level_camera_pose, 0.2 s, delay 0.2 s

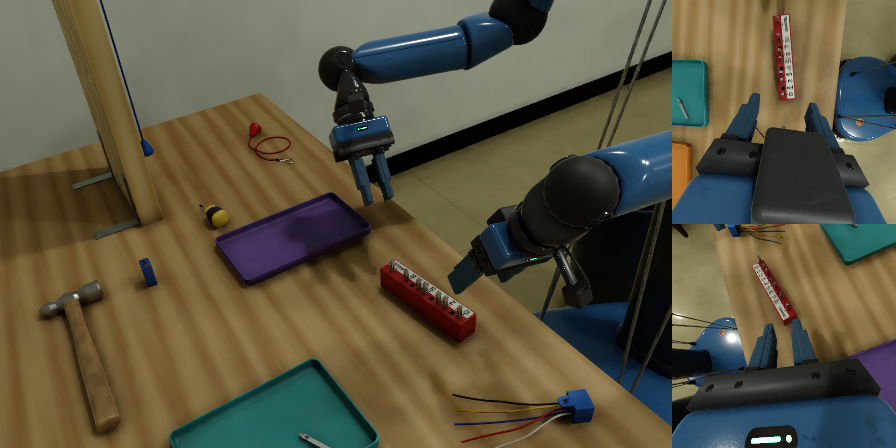R 22 570 844, 21 71 -67, -95 0 -31, 24. L 151 571 633, -34 85 40, 90 17 41, 66. Camera 708, -5 59 80, 100 8 0
R505642461521571433405500469024 L538643408466585540590517541066

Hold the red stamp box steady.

R506648450537575444417499445024 L535649413460577549581505558066
